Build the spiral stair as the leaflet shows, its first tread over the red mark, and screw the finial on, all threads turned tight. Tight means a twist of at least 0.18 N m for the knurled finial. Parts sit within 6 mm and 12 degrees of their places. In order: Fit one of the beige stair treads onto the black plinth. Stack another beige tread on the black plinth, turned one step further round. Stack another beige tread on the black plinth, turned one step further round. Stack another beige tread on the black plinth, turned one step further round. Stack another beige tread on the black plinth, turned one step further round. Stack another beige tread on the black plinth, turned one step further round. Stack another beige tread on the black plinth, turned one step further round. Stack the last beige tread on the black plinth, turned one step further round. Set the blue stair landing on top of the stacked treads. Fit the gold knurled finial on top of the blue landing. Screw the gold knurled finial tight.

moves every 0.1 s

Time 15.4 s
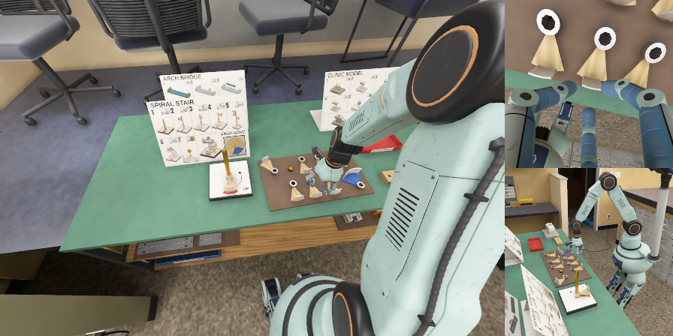C554 R570657341500600500598500482035t500475647i522513647m478513646e558522293

R531506501500550500500
R530505501500550500500
R529505502500549499500
R528505501499547499500
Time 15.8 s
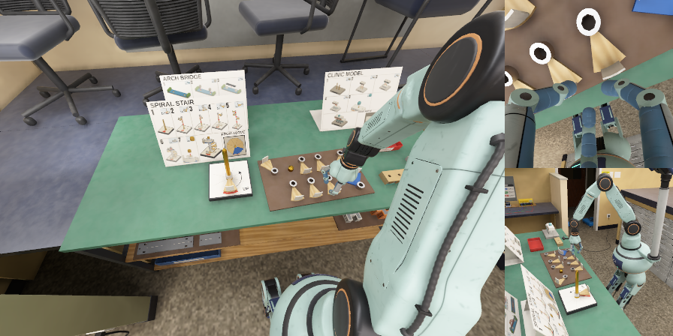C554 R583659341500600500558500419035t500475647i522513647m478513646e565525296

R523504501500539500500
R517503501500530500500
R509501501500515499500
R503500500500504499500
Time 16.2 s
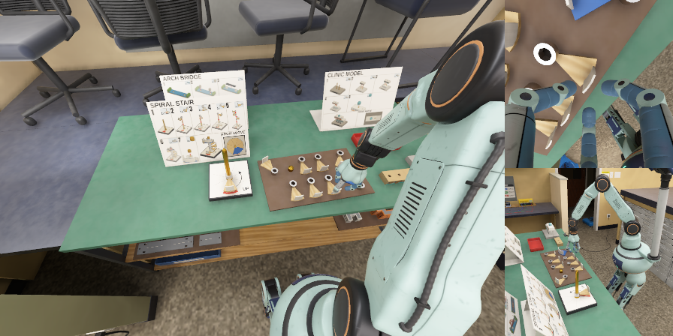C554 R591661342500600500517500402035t500475647i522513647m478513646e569527297

hold
R500500500500500500500
hold
R500502500t500505500i496498500m504498500
R500512499
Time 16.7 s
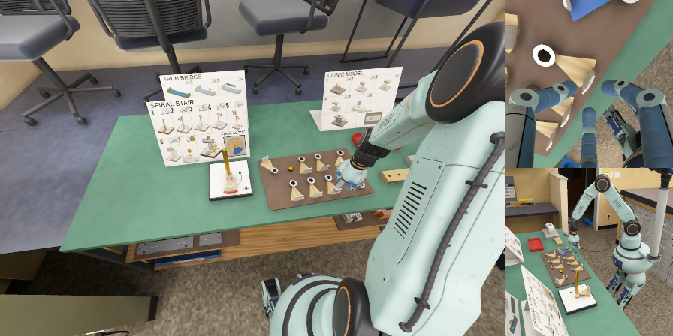C554 R591661342500600500517500401033t500476647i522512647m479513646e569527297

R500522499500499500500t500505500i496498500m504498500
R500525500t500505500i495498500m504497500
R500522500t500505500i496497500m504497500
R500513499t500505500i496497500m504497500
